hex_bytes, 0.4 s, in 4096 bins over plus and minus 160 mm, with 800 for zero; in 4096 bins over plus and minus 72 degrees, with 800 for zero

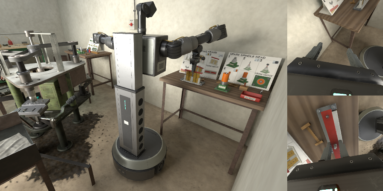R 488 411 1385, 0 100 0, -69 0 -73, 24. L -24 327 1690, 77 63 4, -25 36 -90, 79. Base. Camera 1330, 0 44 90, 100 0 0

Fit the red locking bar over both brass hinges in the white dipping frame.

7F97C87FF800800800FFF800800800800800800470800800800
